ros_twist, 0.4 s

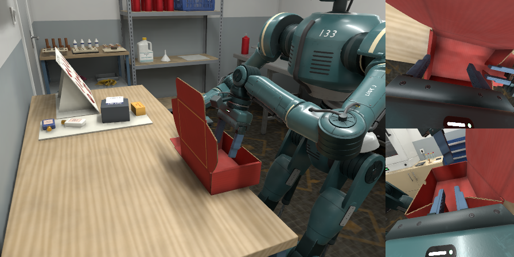R 402 -112 71, 1 99 -15, 100 -1 3, 24. L 415 30 118, 26 -2 -96, -3 -100 1, 88. Base. Camera 816 717 517, -36 -84 -40, -92 40 1

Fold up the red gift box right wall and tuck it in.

right_twist: {linear: {x: -0.009, y: -0.081, z: 0.061}, angular: {x: -0.05, y: 0.04, z: -0.16}}
right_gripper: {position: 0.000}
left_twist: {linear: {x: 0.006, y: -0.052, z: -0.163}, angular: {x: 0.00, y: 0.00, z: 0.00}}
left_gripper: {position: 0.088}
cmd_vel: {linear: {x: 0.000, y: 0.000}, angular: {z: 0.000}}
